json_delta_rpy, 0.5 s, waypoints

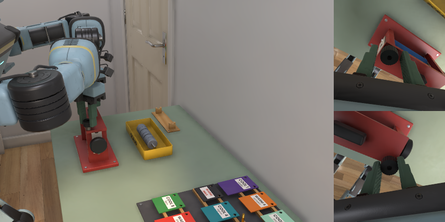R 421 -37 952, 0 0 -100, 80 -60 0, 29. L 419 123 951, 0 0 -100, 57 -82 0, 41. Base. Camera 564 -938 1381, 9 91 -41, 100 -10 0

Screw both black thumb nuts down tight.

{"right": {"position": {"x": 0.0, "y": 0.0, "z": -1.0}, "rotation": {"roll": 0.0, "pitch": 0.0, "yaw": 0.2}, "grip": 0.17}, "left": {"position": {"x": -0.1, "y": -0.3, "z": -0.1}, "rotation": {"roll": 0.0, "pitch": 0.0, "yaw": 0.4}, "grip": 0.17}, "base": {"forward": 0.1, "left": 0.1, "turn_left": 0.0}}
